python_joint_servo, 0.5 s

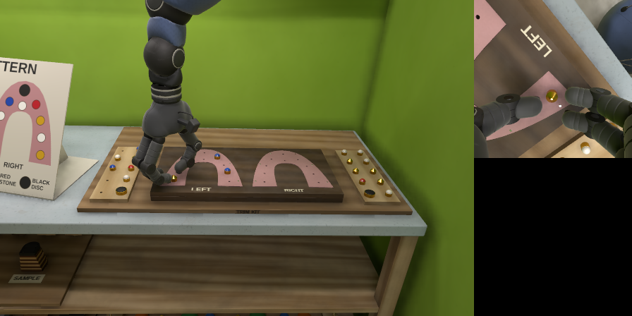R joints 83 20 -121 103 -58 -15 11, 627 -40 53, 1 0 -100, -94 35 -1, 24, tips 0 -24 159, 15 23 161, -15 22 160. Torso joints 940. Base. Camera 10 -442 484, 82 33 -47, 39 -92 4
arm.servo_j([1.443, 0.357, -2.118, 1.801, -1.014, -0.258, 0.192])
arm.gripper.move(0.024)
arm.move_thumb(0.000, -0.024, 0.159)
arm.move_index(0.015, 0.023, 0.161)
arm.move_middle(-0.015, 0.022, 0.160)
torso.move(0.940)
base.move(0.000, 0.000, 0.000)

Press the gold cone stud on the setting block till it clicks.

arm.servo_j([1.450, 0.359, -2.113, 1.810, -1.023, -0.254, 0.199])
arm.move_thumb(0.000, -0.025, 0.159)
